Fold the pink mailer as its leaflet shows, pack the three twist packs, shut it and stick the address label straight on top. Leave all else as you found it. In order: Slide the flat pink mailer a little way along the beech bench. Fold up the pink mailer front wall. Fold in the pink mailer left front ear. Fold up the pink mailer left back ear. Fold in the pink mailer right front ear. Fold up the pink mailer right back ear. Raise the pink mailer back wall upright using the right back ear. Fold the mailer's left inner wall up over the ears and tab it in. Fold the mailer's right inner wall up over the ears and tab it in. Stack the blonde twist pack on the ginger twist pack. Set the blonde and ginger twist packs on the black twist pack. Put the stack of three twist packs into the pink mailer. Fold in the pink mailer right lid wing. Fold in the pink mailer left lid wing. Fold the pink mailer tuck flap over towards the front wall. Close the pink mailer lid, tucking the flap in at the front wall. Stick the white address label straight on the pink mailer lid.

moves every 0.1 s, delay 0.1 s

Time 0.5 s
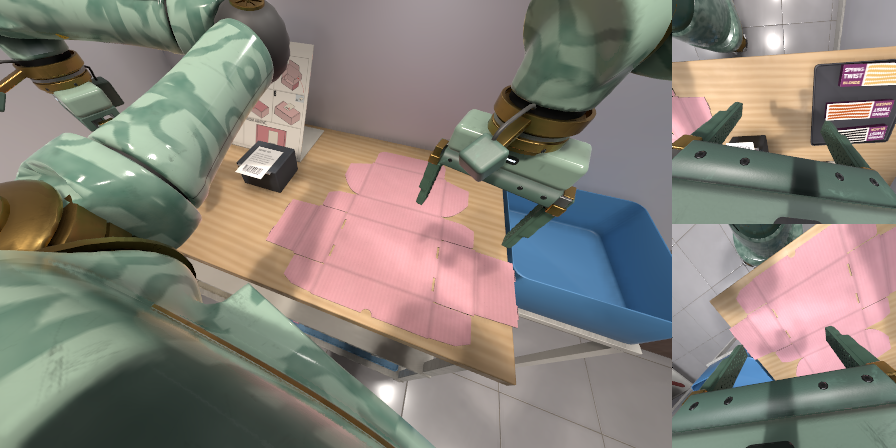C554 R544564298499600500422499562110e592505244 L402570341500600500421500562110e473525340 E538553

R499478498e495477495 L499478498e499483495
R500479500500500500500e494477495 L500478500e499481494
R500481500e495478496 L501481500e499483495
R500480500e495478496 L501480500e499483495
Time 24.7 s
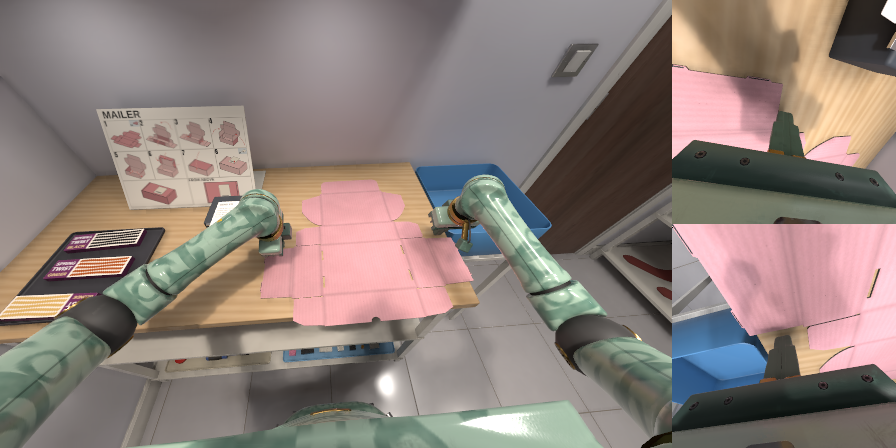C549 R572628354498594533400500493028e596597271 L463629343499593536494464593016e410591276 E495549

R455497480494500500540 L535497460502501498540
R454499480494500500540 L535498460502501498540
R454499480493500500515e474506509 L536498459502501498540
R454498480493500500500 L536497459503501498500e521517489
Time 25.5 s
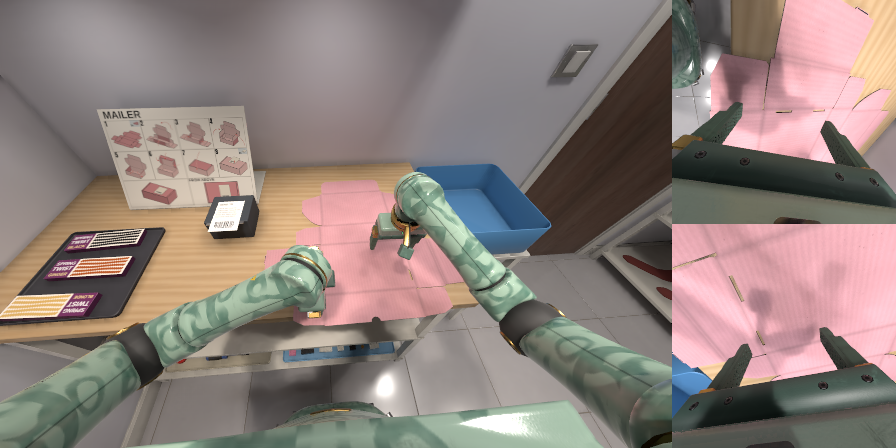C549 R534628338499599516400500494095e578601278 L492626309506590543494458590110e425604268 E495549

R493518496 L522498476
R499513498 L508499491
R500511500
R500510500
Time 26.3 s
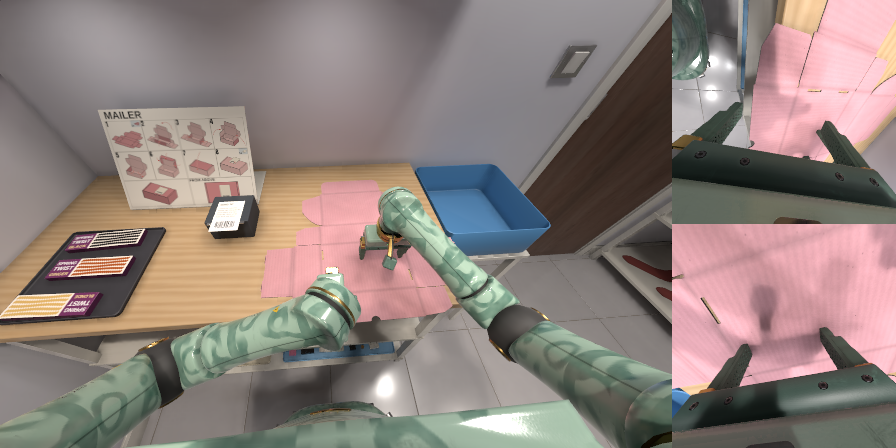C549 R532635338500599515400501494095e576603277 L499626301507589544494456590110e431607265 E495549

hold
L500500502
hold
L501501502
hold
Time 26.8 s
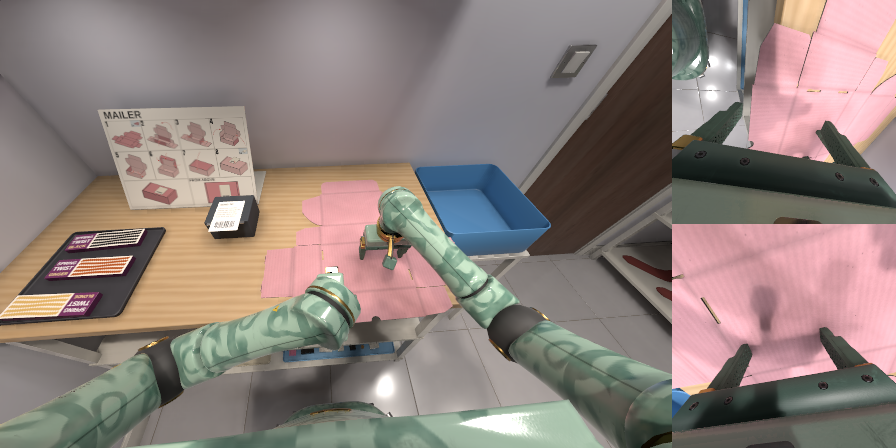C549 R532635338500599515400501494095e576603277 L499626301507590544494456590110e430606266 E495549

hold
hold
R500509500 L501507503
R500511500 L503514505
L502519508501500500500
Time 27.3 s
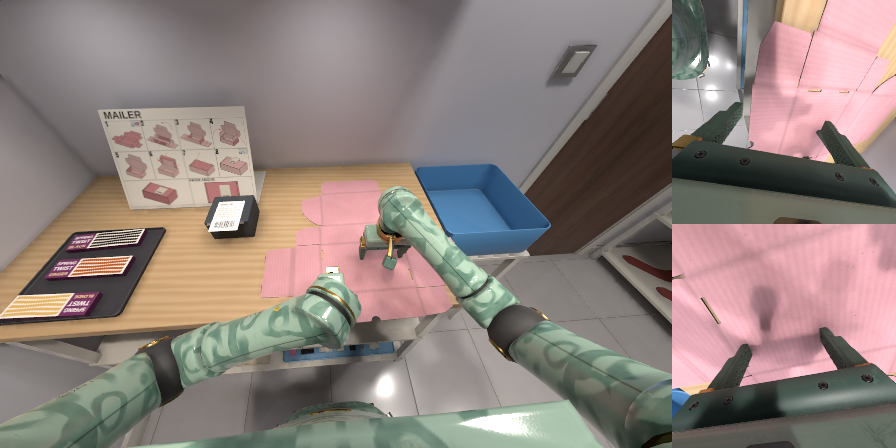C549 R532635338500599515400501494095e576603277 L500628302507589544494456590110e430606267 E495549

L500521511
L499522512
L499519511
L499502507
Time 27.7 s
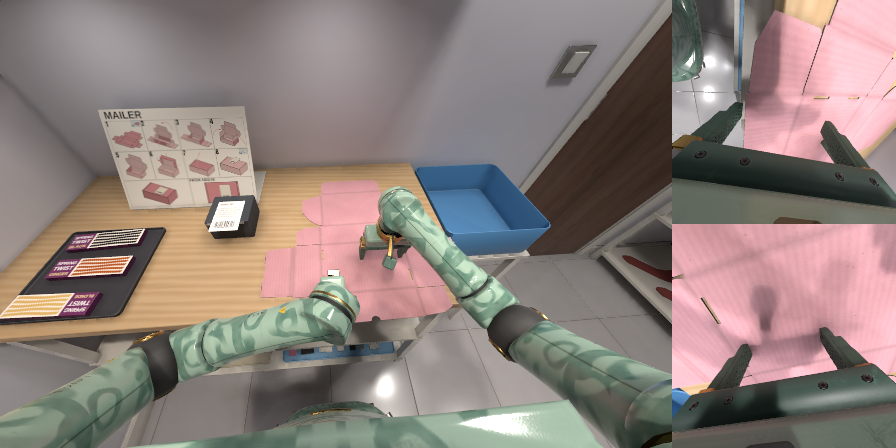C549 R532635338500599515400501494095e576603277 L500637306507589545494455589110e427604268 E495549

L500482503
L501472502
L501472503e508497505
L500472509
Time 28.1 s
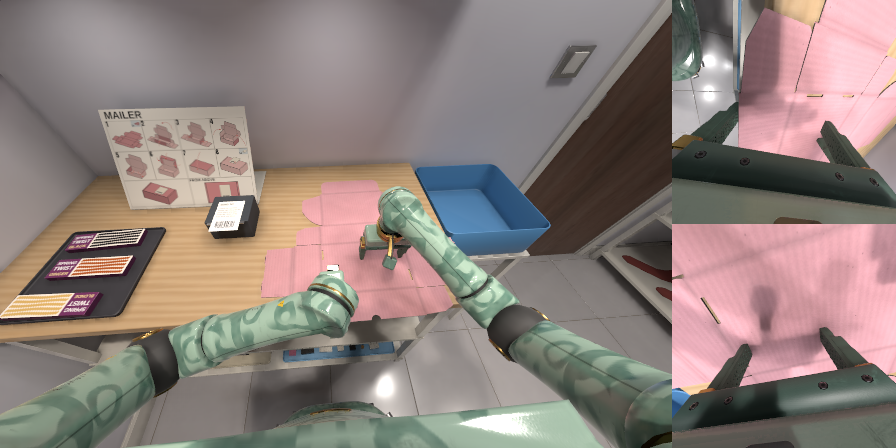C549 R532635338500599515400501494095e576603277 L500630307507589545494456589110e429604269 E495549

L499471515500499500500
R500511499 L499474522
R500511499499499501500 L499480529
L498488535
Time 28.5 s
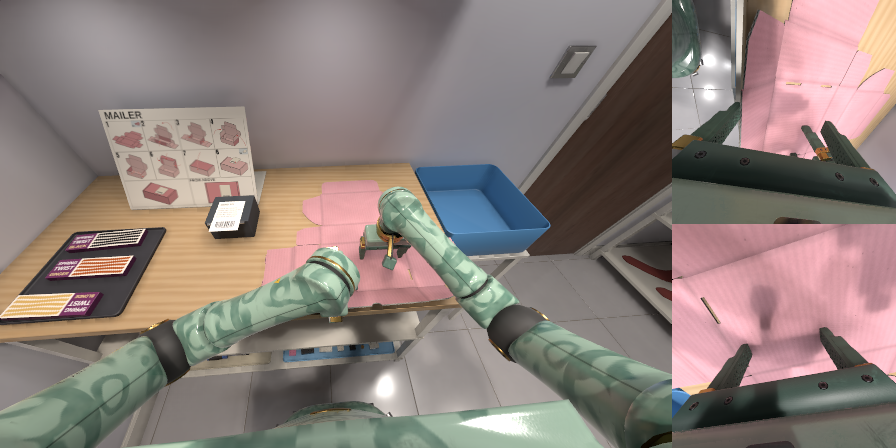C549 R532635338500599516400501494095e576603277 L499619312507589544494456590110e432601274 E495549

L497498537
L497506537
L496510535
L497511525
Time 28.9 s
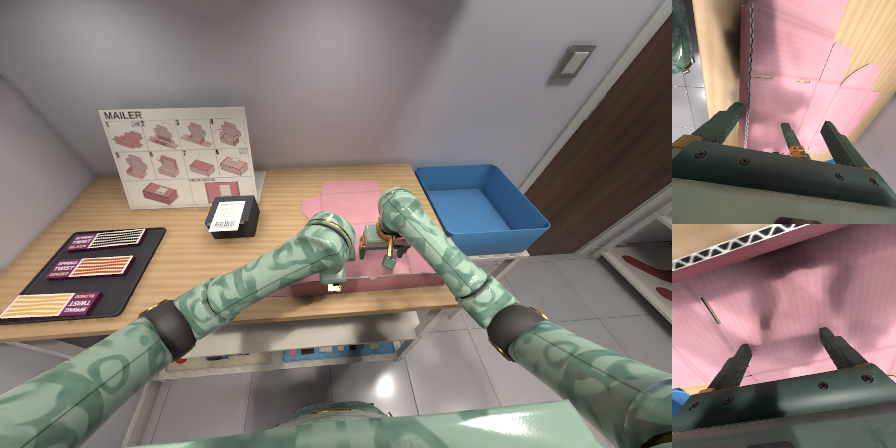C549 R532635338500599515400501494095e576603277 L499619326507590544494457590110e432596280 E495549

L498510516
L498508511501500500500
L498508509
L498506507
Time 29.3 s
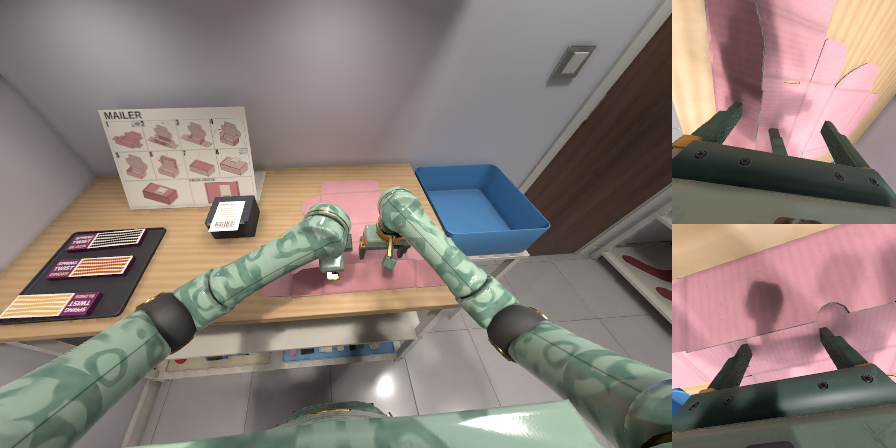C549 R532635338500599516400501494095e576603277 L498622332508590543493457590110e431595281 E495549

hold
hold
hold
L499503505
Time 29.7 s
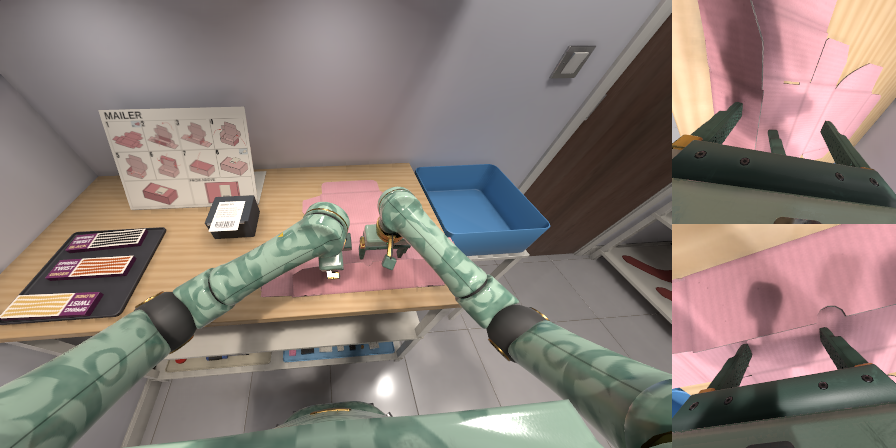C549 R532635338500599516400501494095e576603277 L498622332508590543493458590110e431595281 E495549

hold
hold
hold
hold
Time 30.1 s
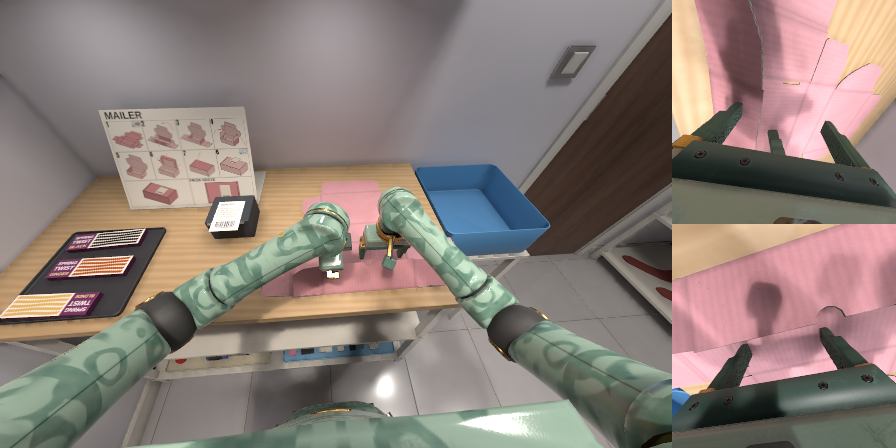C549 R532635338500599516400501494095e576603277 L498622332508590543493458590110e432595281 E495549

L500492489
L500482474
L498480470497501500500
L495483475492501499500
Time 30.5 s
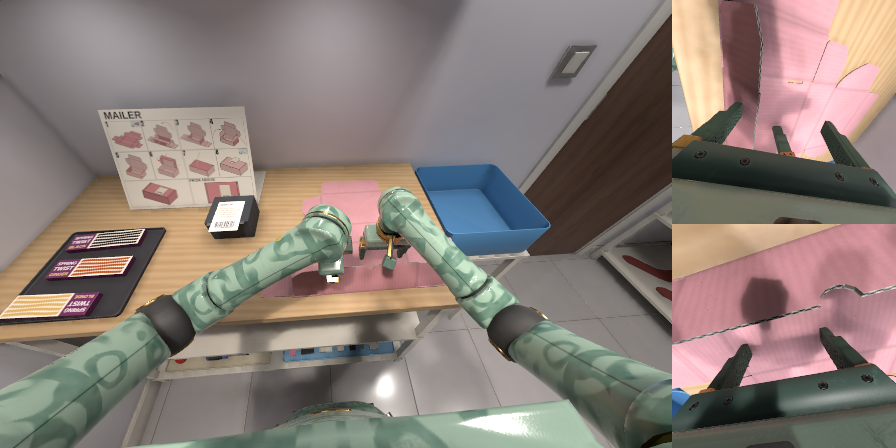C549 R532635338500599515400501494095e576603277 L498617325508590543493457590110e432597279 E495549

L492486481488500499500e492489510
L489490483487500499484e483479518
L488496483489500499500e477480515
L488502481491500498466e476486507
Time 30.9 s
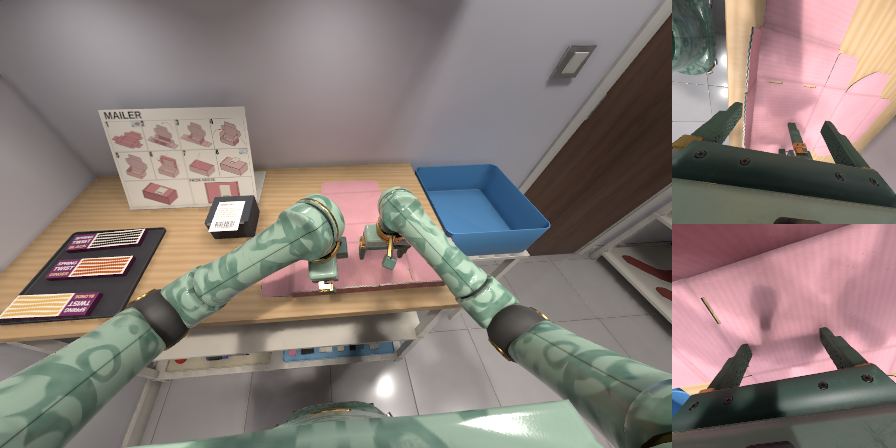C549 R532635338500599515400501494095e576603277 L494612316510595529493472596094e425591283 E495549

L489504479493500498500
L489505479494500498476
L489505479493500498500
L489505480493501498476
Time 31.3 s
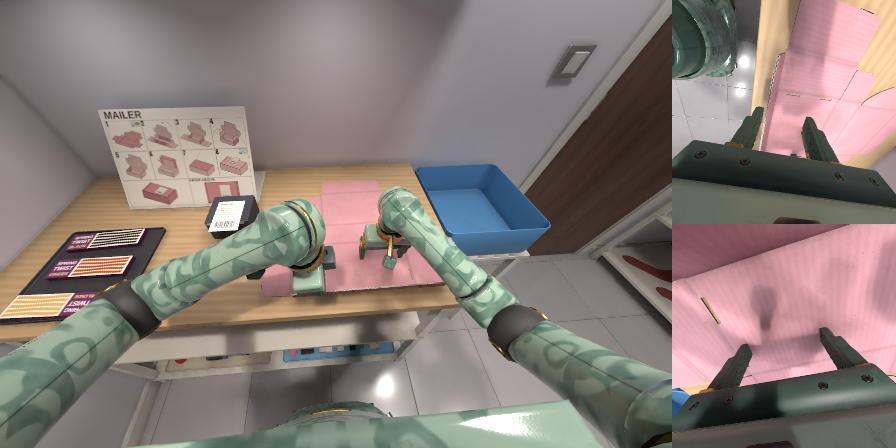C549 R532635338500599515400501494095e576603277 L489613307513597520493481598047e417589282 E495549

L490506481494501498500
L490509482494500498478
L489517485493500498500e489514480
L488526490492500498500e491519474
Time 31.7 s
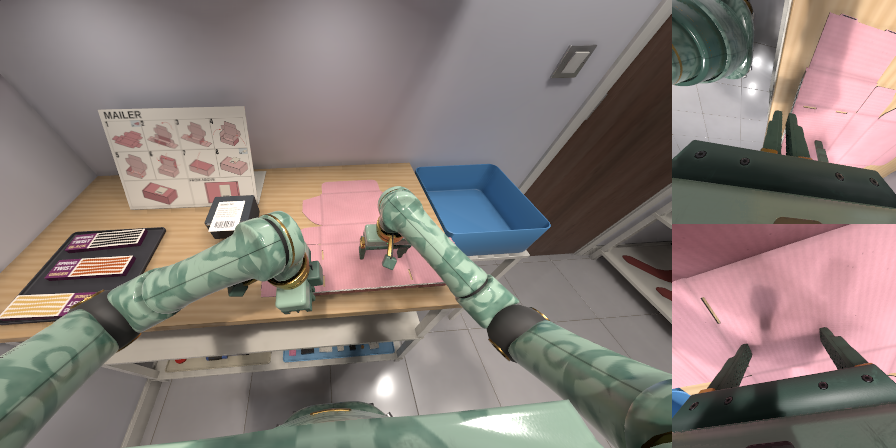C549 R532635338500599515400501494095e576603277 L485616298516598511493490599000e411593276 E495549

L490527499492500499500e495517478
L492522509494500500521
L496512517
L498504521499500500540
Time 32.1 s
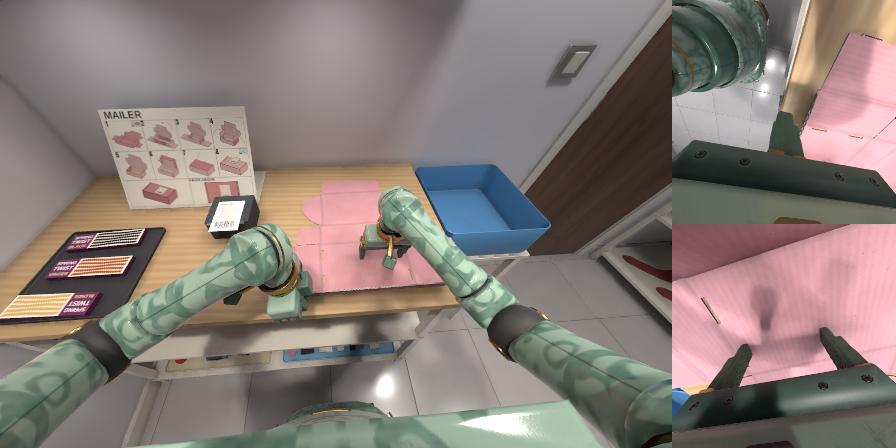C549 R532635338500599515400501494095e576603277 L481626299517598501493500600013e410597270 E495549

L501501520500500500524
L506501518500500500529
L514500516
L524500516501500500519e525502510
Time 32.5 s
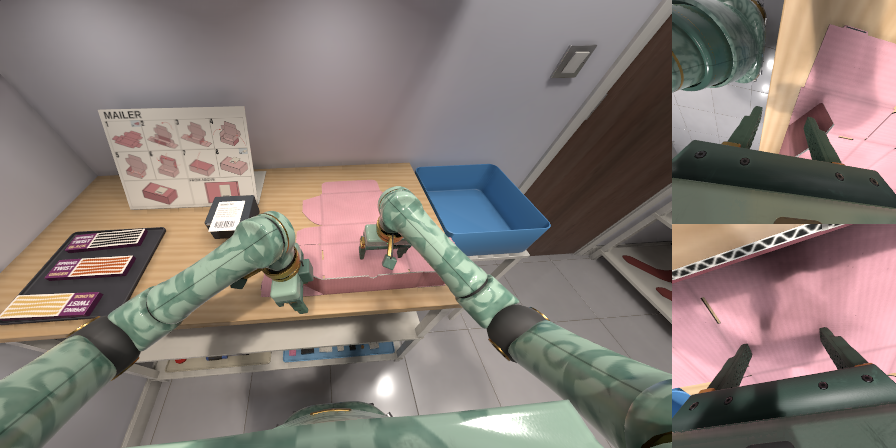C549 R532635338500599516400501494095e576603277 L482626306517598501493500600069e414596274 E495549

L534500511e533503510
L537500507500500500490
L531500504
L521500503501500500476
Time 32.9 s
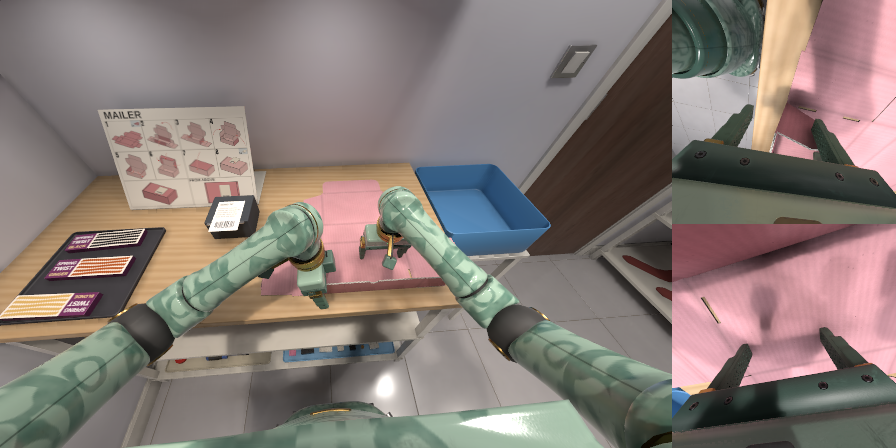C549 R532635338500599515400501494095e576603277 L495627310517599501493500600077e427596278 E495549

L512500502
L507501502500500499460
L504500503
L502501504
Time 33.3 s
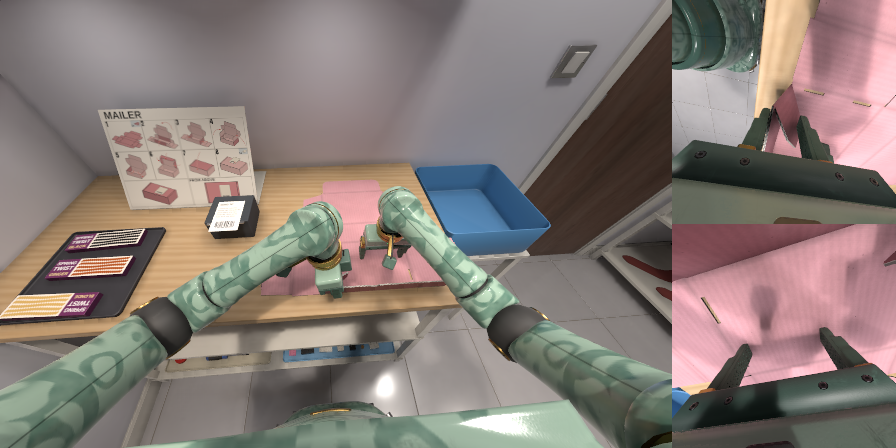C549 R532635338500599516400501494095e576603277 L500626311517598502493500600013e430596279 E495549

L501500503500500500497
hold
hold
L500500501499498500509
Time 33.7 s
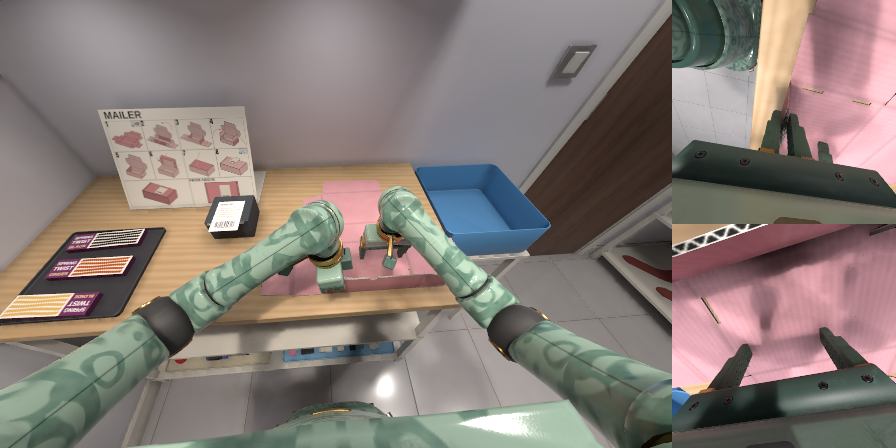C549 R532635338500599515400501494095e576603277 L501626311517598502493499600011e431596279 E495549

L500501501499496500531
L499501502500495500500
L497501502500494500522
L491501503499490501500
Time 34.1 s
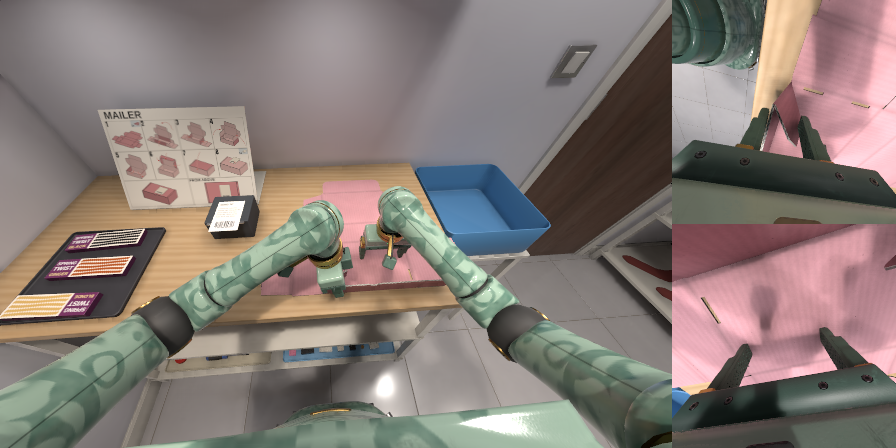C549 R532635338500599515400501494095e576603277 L500627312517598503487500599057e430596279 E495549

L484501504499487501511e489501497
L478500504499484501500e484501495
L476500504499483501500e481500495
L475500505499482501500e480498496
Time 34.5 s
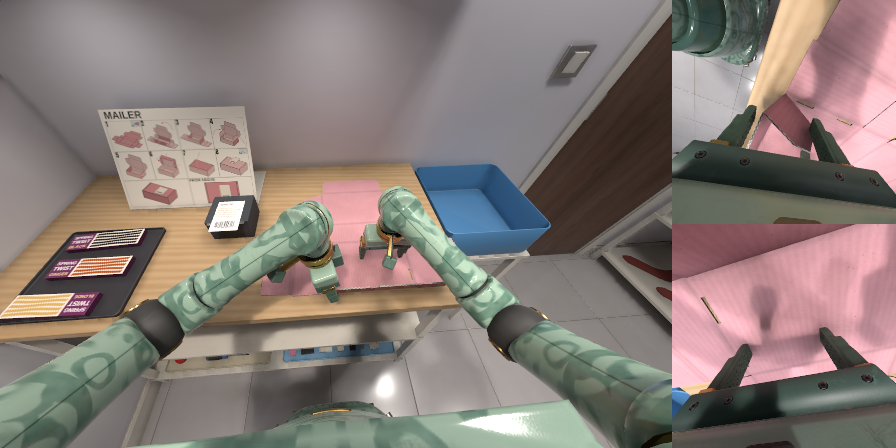C549 R532635338500599515400501494095e576603277 L493627313515599505467501594075e423596277 E495549

L473501507499482501497e480498496
L474501509498482501500e482497496
L477502512498482501460
L484502517499483501460
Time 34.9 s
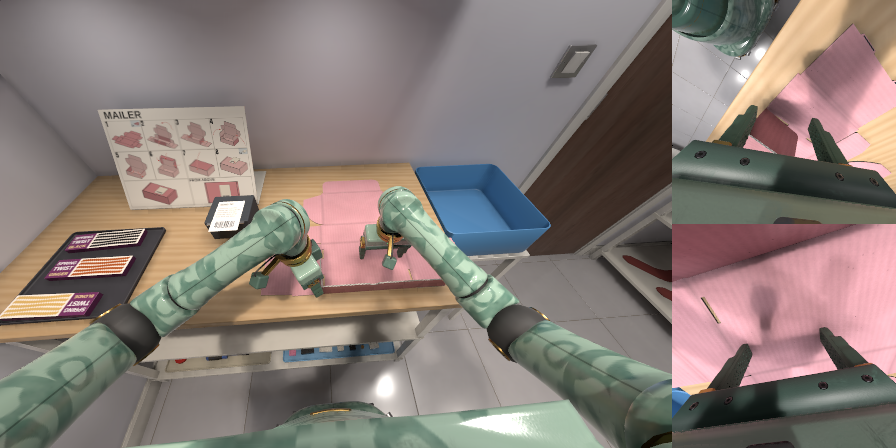C549 R532635338500599515400501494095e576603277 L482627316513599507443502582057e416595276 E495549

L488502522499483501460
L490502525499482501468
L490502526499482501500
L490502526500482501500
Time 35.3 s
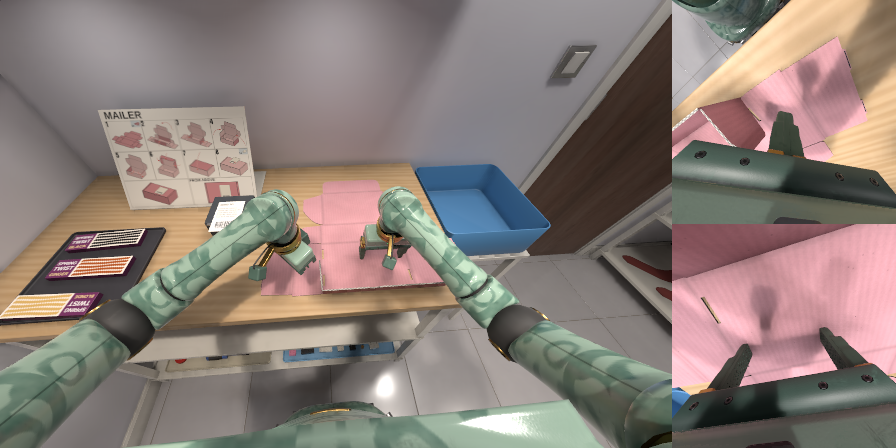C549 R532635338500599515400501494095e576603277 L476628325510599508423502564000e416593279 E495549

L490502525500482501500
L490503524500483501500e508498506
L490502525499483501500
L491502525499482501500
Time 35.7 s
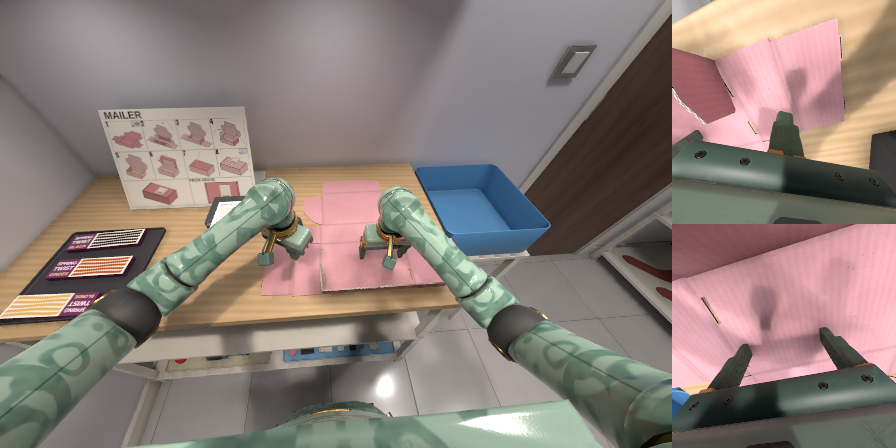C549 R532635338500599515400501494095e576603277 L472628335506599509409502542000e419591282 E495549

L491502525500482501500
L490503526500482501500
L490503525500482501500
L491502524500482501500
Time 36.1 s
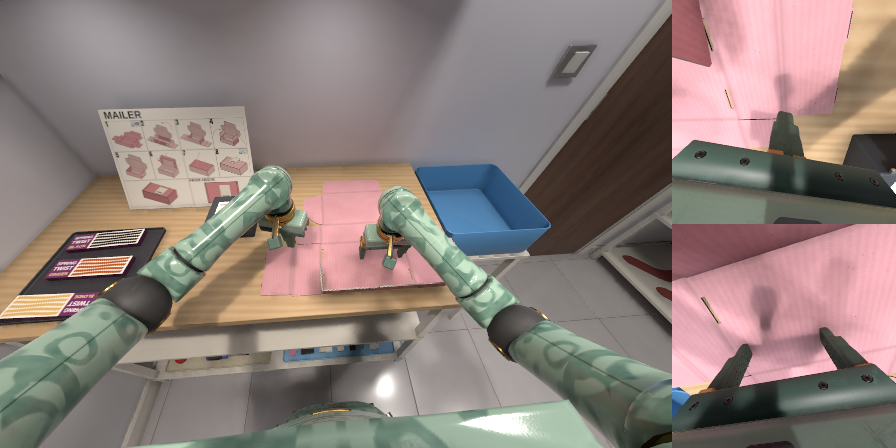C549 R532635338500599515400501494095e576603277 L468629346502600509401501516000e423587286 E495549

L491504523500483501500
L495511518500488500500
L500517510500494500500
L503515505
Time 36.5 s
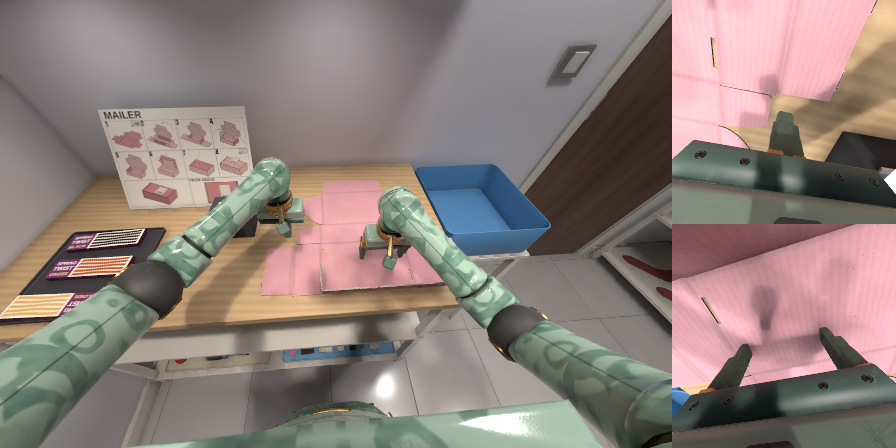C549 R532635338500599515400501494095e576603277 L465633354500600508400500494000e428585288 E495549

L503510502
L503507501
L504506501
L506504501500500500500
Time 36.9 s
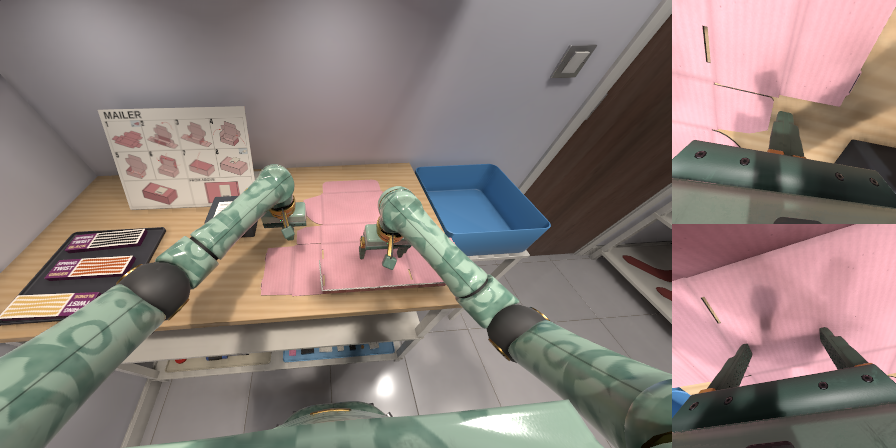C549 R532635338500599515400501494095e576603277 L466636355499600509400500494000e429585288 E495549

L509503502
L512503502
L513502502
hold
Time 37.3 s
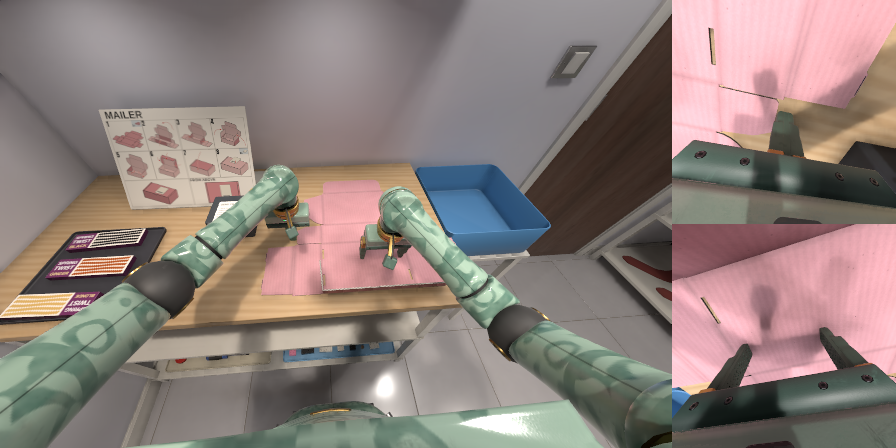C549 R532635338500599516400501495095e576603277 L468636355498600508400499494000e432585289 E495549

hold
L506497501
L505492501
L506488501
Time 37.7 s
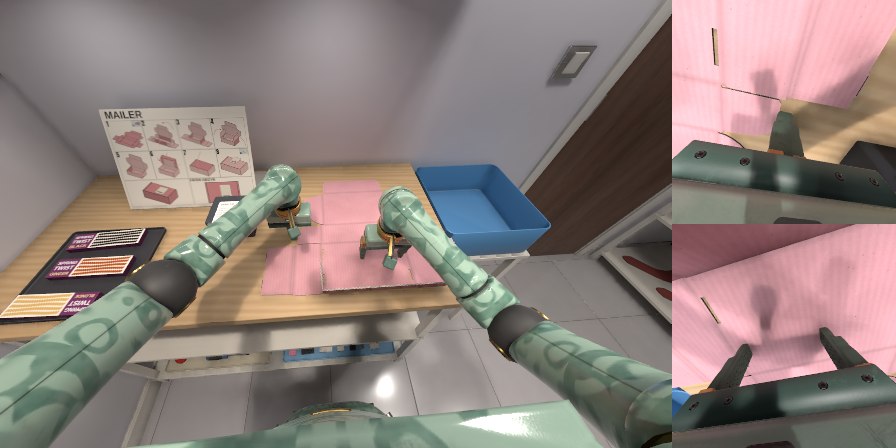C549 R532635338500599515400501495095e576603277 L469636355498600508400499494000e432584289 E495549

L507487501
L508487501
L510488501
L511488501
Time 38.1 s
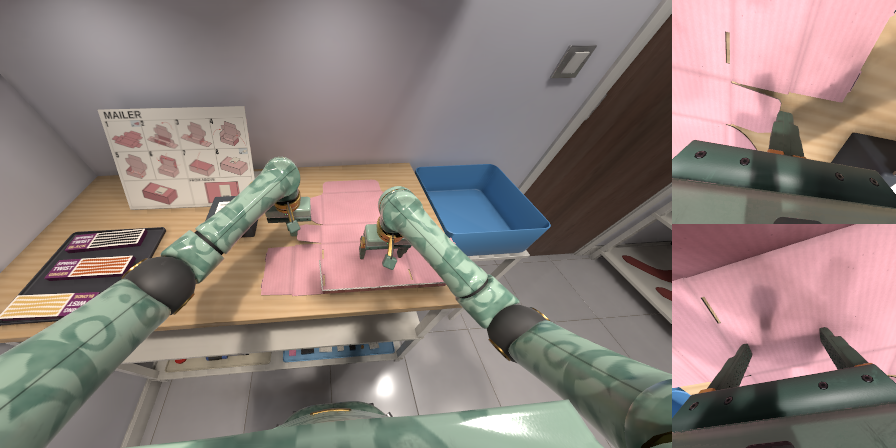C549 R532635338500599515400501494095e576603277 L470630355498600508400499493000e432583290 E495549

L512489502
L509494501500500499500
hold
L504502501
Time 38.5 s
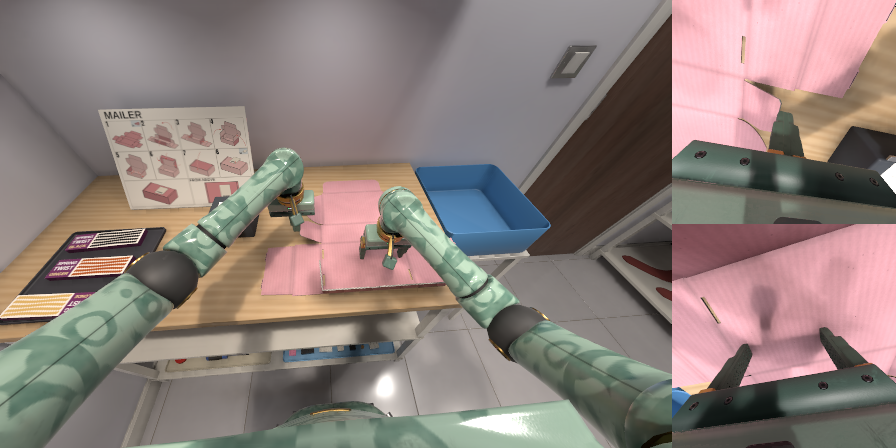C549 R532635338500599516400501495095e576603277 L472626355498600508400499493000e433581291 E495549

hold
L503503501
L496510500500500497500
L488518500501500495500
L488522500501500493500
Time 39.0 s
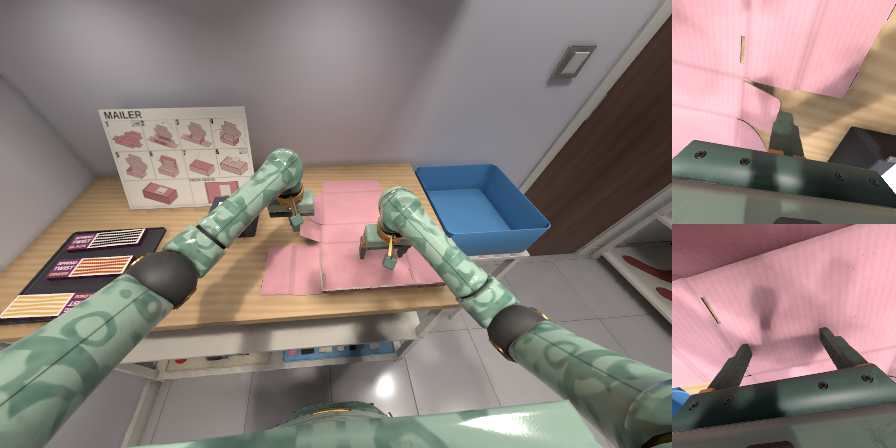C549 R532635338500599516400501495095e576603277 L470628355500600509400501493000e430584290 E495549

L492520500500500493500
L500513501500500494500
L507504501500500494500
L513492501501500491500
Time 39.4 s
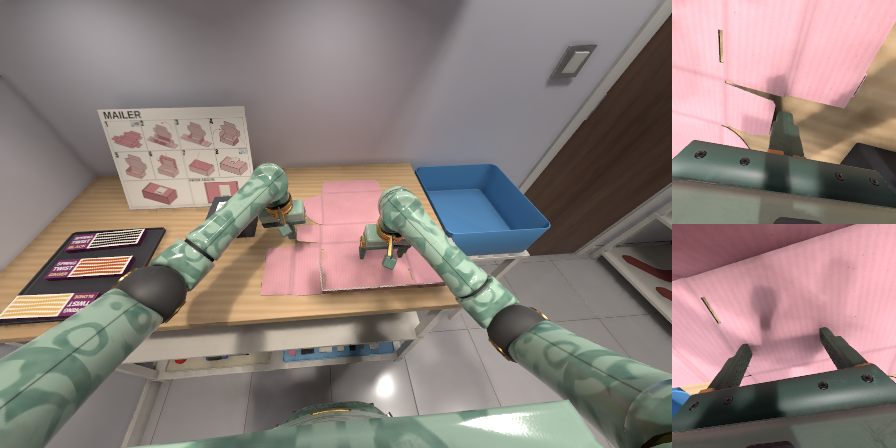C549 R532635338500599515400501494095e576603277 L468635355510599509401511493000e428587287 E495549

L518482502501500488500
L527478503501500491500
L536481504500500497500
L544490504500500502500
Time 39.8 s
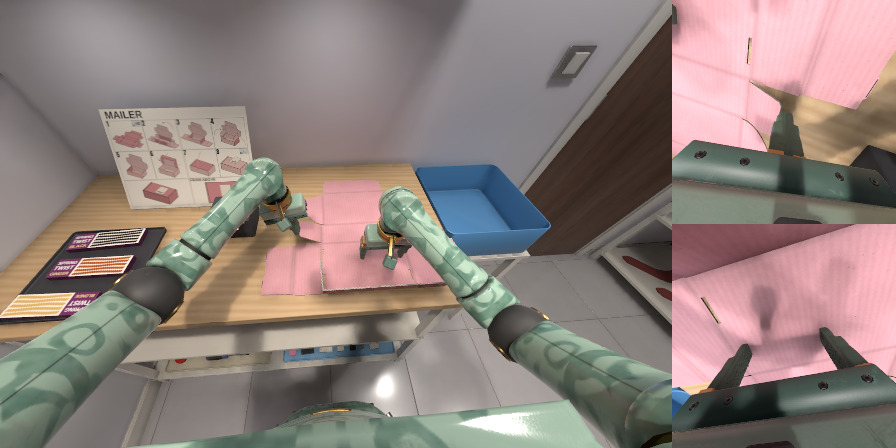C549 R532635338500599516400501495095e577603277 L476627356522597510403523494000e431585289 E495549

L540498504500500506500
L536506503500500506500
R501509498 L533514503499500505500
R505497497499495501500 L527519503
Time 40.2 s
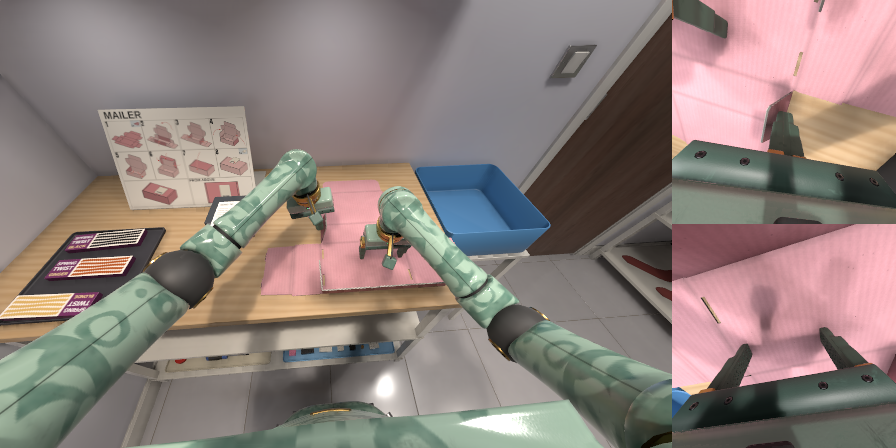C549 R532635338500599516400501495095e576603277 L492628356515598510401515493000e445580292 E495549

R512485496500490501460e512497498 L519519502
R519478496501485501460e519495497 L510512500501500500500
R523482494501482500460 L503503497
R525486494501481500475 L503499487501500501500
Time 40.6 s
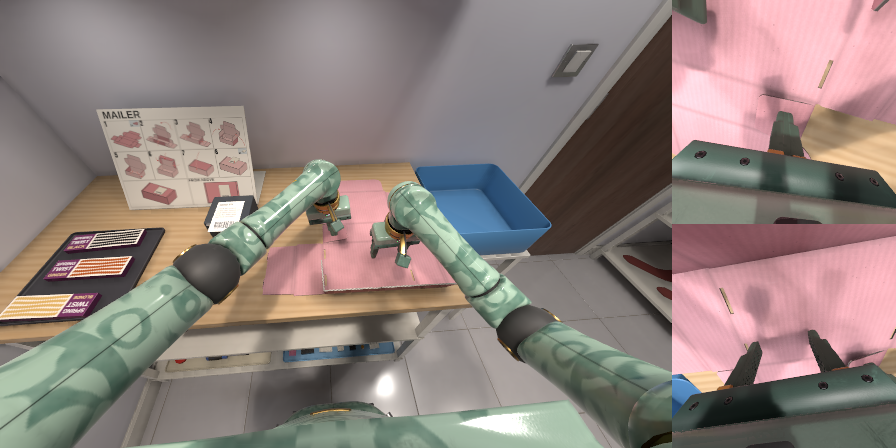C549 R537629336497599516402500478055e583601275 L499634356513599509401513493000e450579291 E495549

R525487495501482500500 L506497475501500502500
R523486492501482499500 L510496468502500504500
R521486490501481499470 L512497465502500506540
R518489489501481499500e518496490 L515502467501500508540
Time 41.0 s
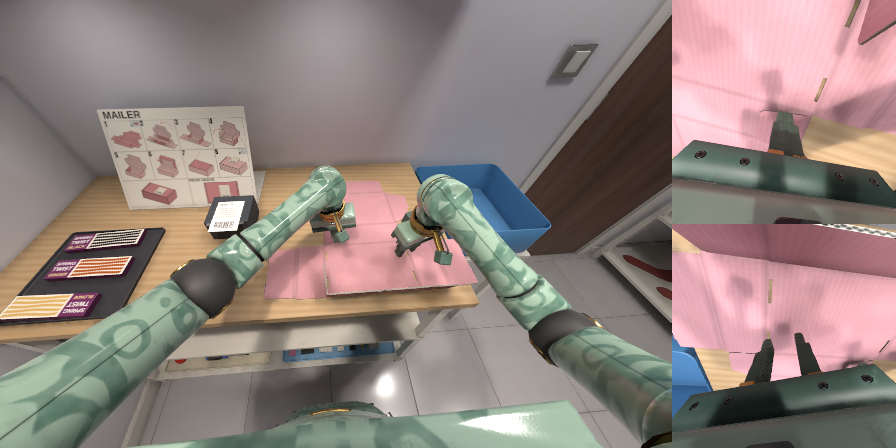C549 R547623333494599516412502452015e594598272 L502632346509599512401510494000e448587286 E495549

R515491488501482500500e514498489 L516506471501500509540
R512491487501482500500 L510508482501500506533
R510491486501482499500 L503510493
R509491485501482499500 L500512498
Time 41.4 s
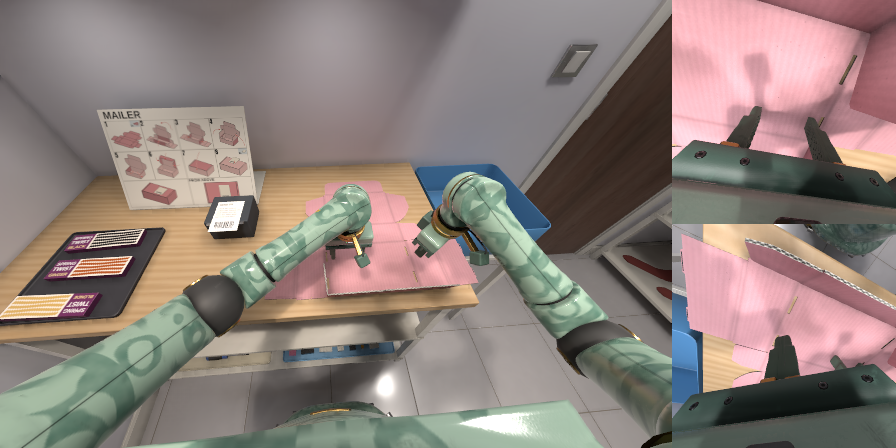C549 R553619327490598516429504430000e601596268 L507635336499599514400500494070e451590284 E495549

R509492484501482500500 L499510500
R509494484501482500500e511499488 L499511500
R508495484501482499500e510500487
R506497483501482499500
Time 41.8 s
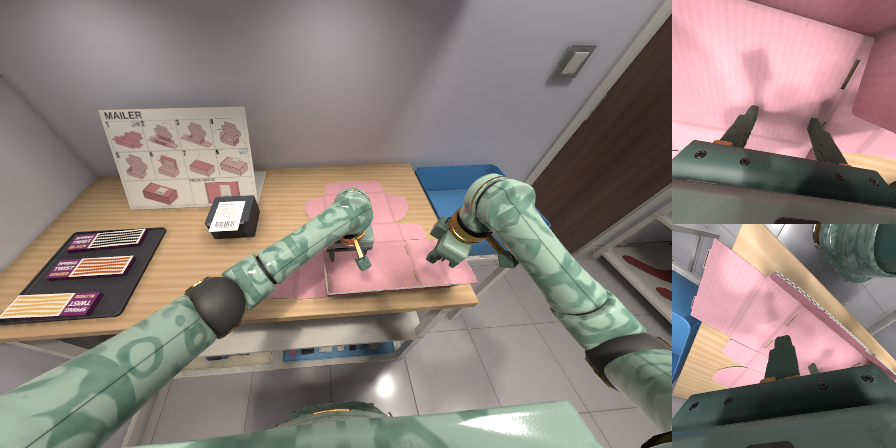C549 R557616320486598514451506413000e606595263 L507636337499599514400500494070e451590284 E495549

R505498482501481499500
R503499481501481500500e515493487
R503500480501482500500
R502502480501482499500
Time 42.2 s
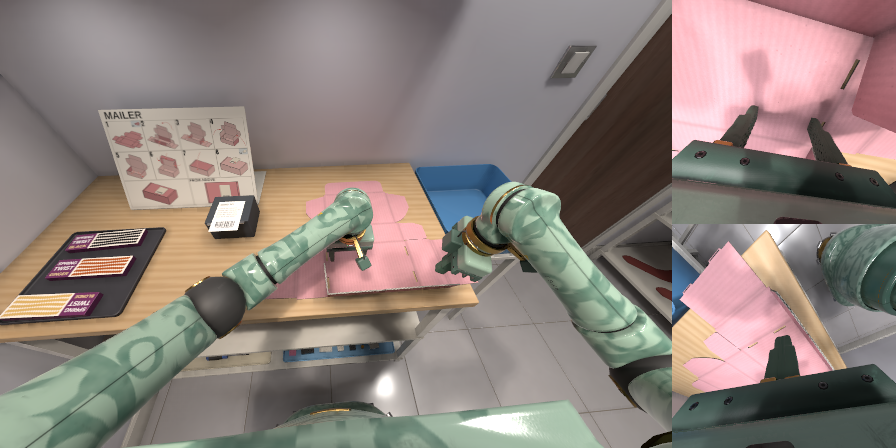C549 R559615312484598512477508403000e612593256 L507636337499599514400500494070e452590284 E495549

R502503480500482499500
R504507482499484499500
R506514484498487500500e498508481
R508526489495492500500e491514480
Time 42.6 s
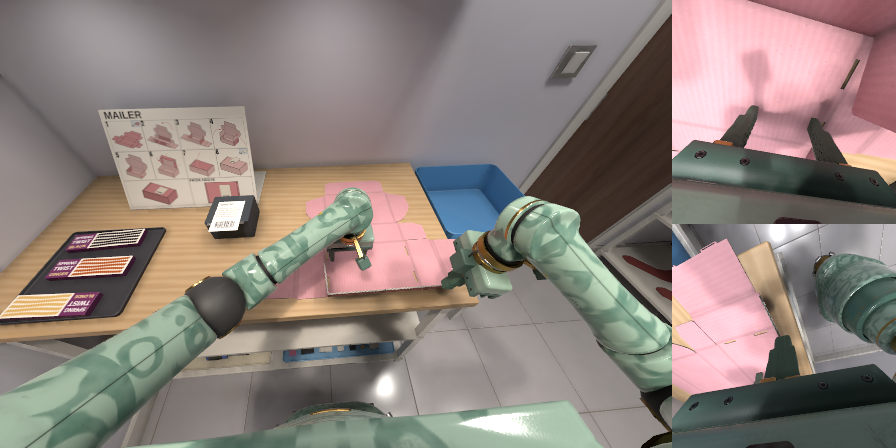C549 R560617303482598508502509400000e613595248 L507636337499599514400500494070e451590284 E495549

R510532494493497499500e488514484
R507522498494500499500e492509491
R503509500e497503498
hold
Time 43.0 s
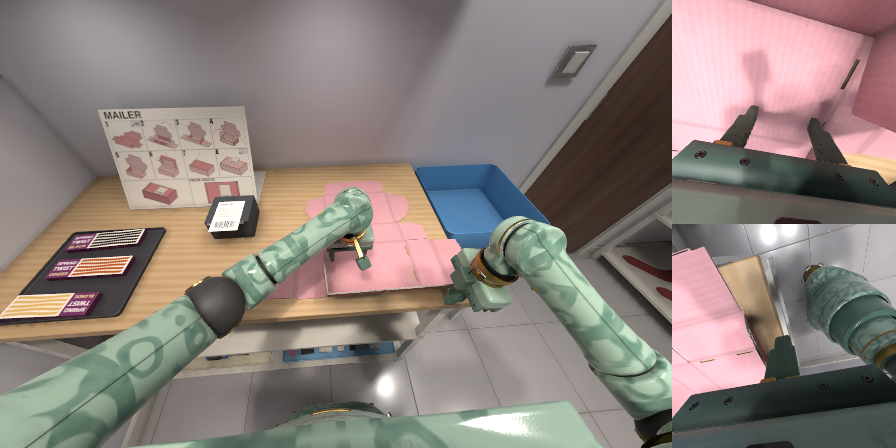C549 R563627300482598500507501400000e609599244 L507636337499599514400500494070e451590284 E495549

hold
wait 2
R500500502
R500500503
hold
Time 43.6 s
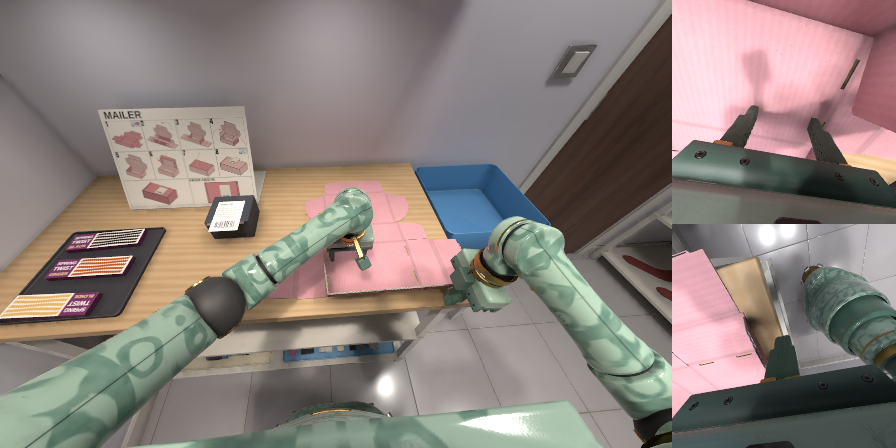C549 R563627301483598500507501400000e609599244 L507636337499599514400500494070e452590284 E495549

hold
hold
R504500509500499500510
R507500517500499500529
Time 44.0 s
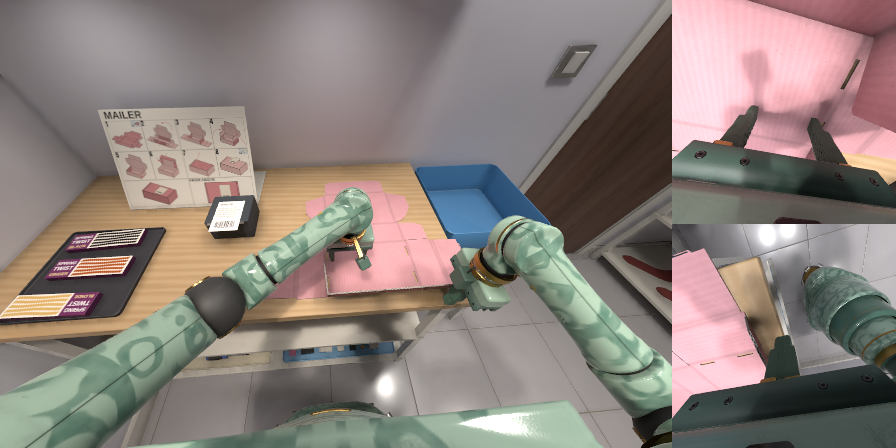C549 R563627302483598500507501400000e609599245 L507636337499599514400500494070e452590284 E495549

R505500519
R501501517499500500523
R496501516
R490500514500500500523e490503515
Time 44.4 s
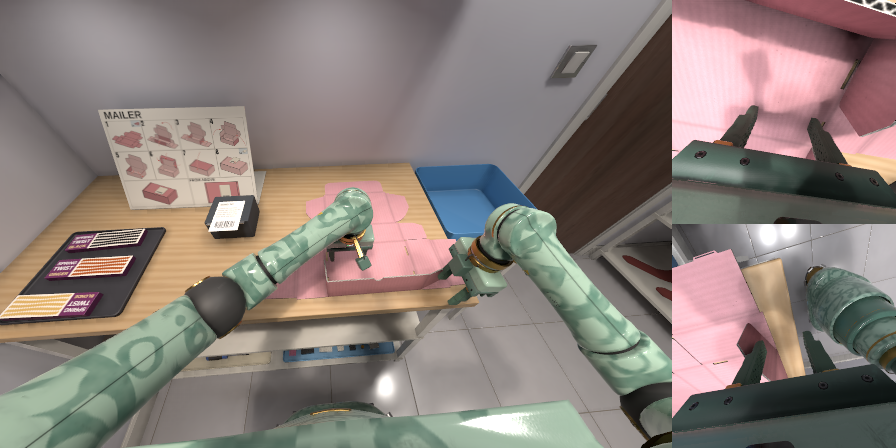C549 R564626309482598499508500400052e608598252 L507636337499599514400500494070e451590284 E495549

R480500512e486505516
R471500509500500500515e485505518
R465500503e486503518
R464499499500500500484e491499518
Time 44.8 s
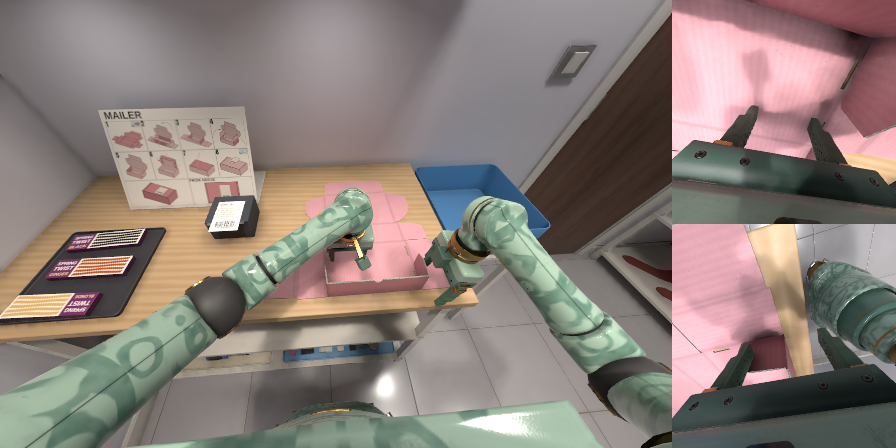C549 R553627312483599499507500400090e603600259 L507636337499599514400500494070e452590284 E495549

R473499498e494499513
R484500500500500501463e495500507
R491501502
R495501503500500501490
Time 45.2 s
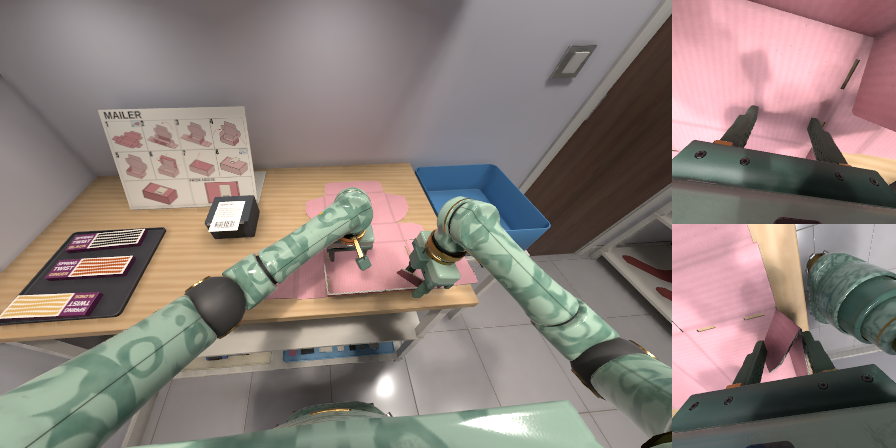C549 R545626312483599499507500400051e600599264 L507636337499599514400500494070e452590284 E495549

R497500503500500500462
R498500503
hold
R500501501500500501497
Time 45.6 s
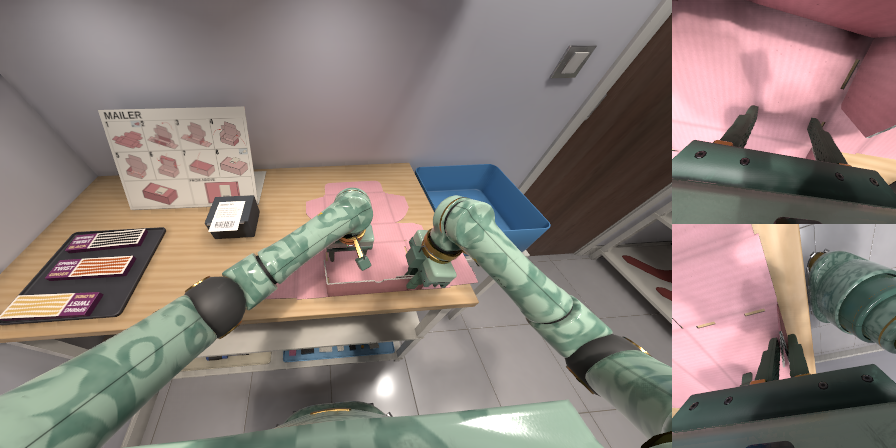C549 R544626312483599499507500400013e600599265 L507636337499599514400500494070e452590284 E495549

R500501501500500500493
hold
R500501500499499500504
hold
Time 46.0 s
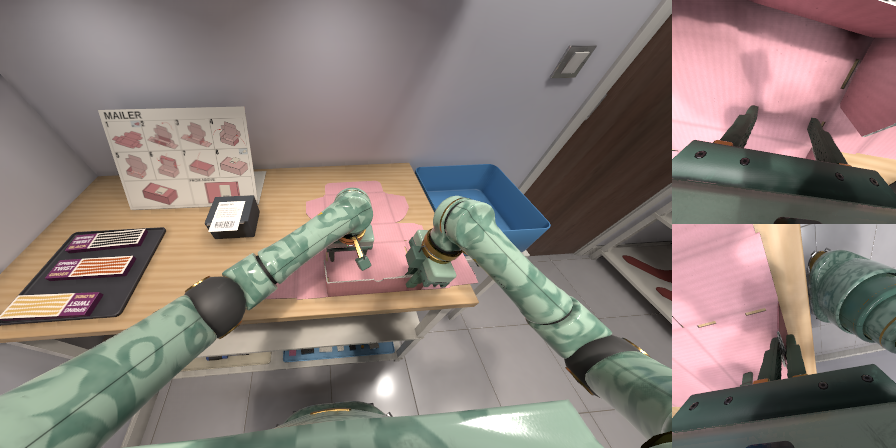C549 R544626312482598499507501400013e599599264 L507636337499599514400500494070e452590284 E495549

hold
R500500502500500500497
hold
R501500501500502500509
